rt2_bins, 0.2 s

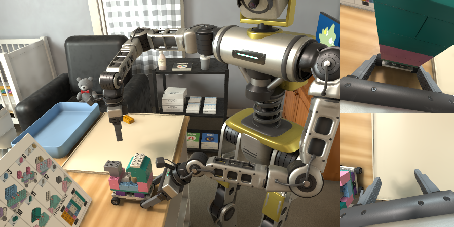R 398 -351 135, 0 0 -100, -47 -88 0, 78. L 437 -107 22, 51 -57 -64, -75 -66 0, 89. Base. Camera 787 502 686, -53 -71 -47, -78 62 -6

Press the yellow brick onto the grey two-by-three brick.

0 107 97 119 128 127 147 73 128 128 128 128 128 128 93 128 128 128
